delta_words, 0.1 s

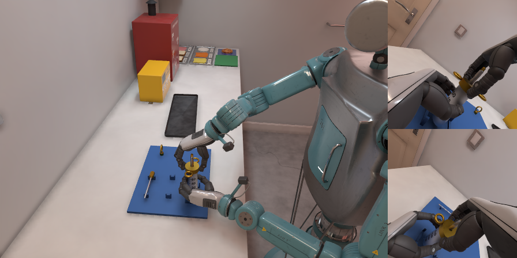R -1 585 684, -4 100 -1, -99 -4 16, 41, tips 15 15 124, 20 72 126, 3 70 125. L 2 636 680, -32 12 94, 95 0 33, 29, tips 15 -23 124, 22 -67 125, 4 -67 125. Base. Camera 728, 1 54 84, 100 -1 0

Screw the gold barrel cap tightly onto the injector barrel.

R left 4 up 3 near 15 ccw 11 tipleft 4 open 5t500497500i500503500m500503500 L down 3 tipaway 0 close 15t500478494i499513496m500509497 B500500500
